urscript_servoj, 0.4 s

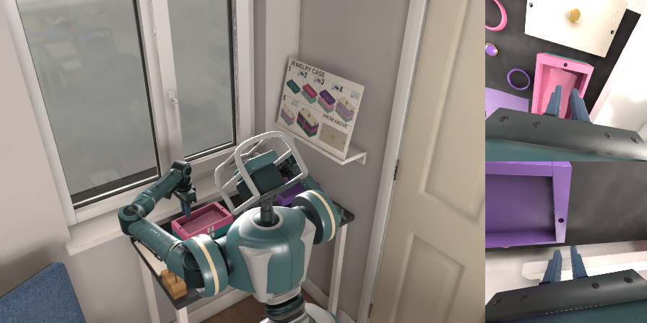R joints 31 41 -4 96 -130 87 172, 563 -377 82, 56 17 -81, -29 96 0, 18. L joints 94 21 -87 82 93 -95 -23, 506 67 134, 0 0 -100, 100 10 0, 18. Torso joints 258. Base. Camera -842 596 1240, 73 -44 -52, -52 -85 -2
servoj([0.5381, 0.7205, -0.0626, 1.6702, -2.2625, 1.5237, 3.0034]) # right
rq_move(213) # right
servoj([1.6462, 0.3648, -1.5240, 1.4379, 1.6272, -1.6526, -0.3958]) # left
rq_move(213) # left
set_torso([0.258])
set_base([0.000, 0.000, 0.0000])

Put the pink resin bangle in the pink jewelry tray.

servoj([0.5689, 0.7291, -0.0717, 1.6160, -2.2752, 1.5319, 3.0044]) # right
rq_move(201) # right
servoj([1.6412, 0.4265, -1.5175, 1.5790, 1.6308, -1.6529, -0.1255]) # left
